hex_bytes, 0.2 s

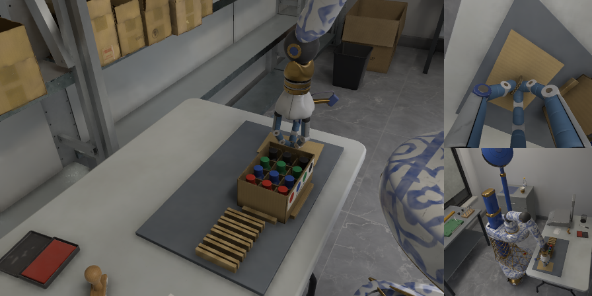R 158 551 778, -1 100 0, -42 0 -91, 2, tips 0 -12 145, 7 5 144, -6 4 144. Base. Camera 1147, -1 59 81, 100 3 0

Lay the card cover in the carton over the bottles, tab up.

7FE800791800800800FFF8008008008008008007FD7F680C800800800
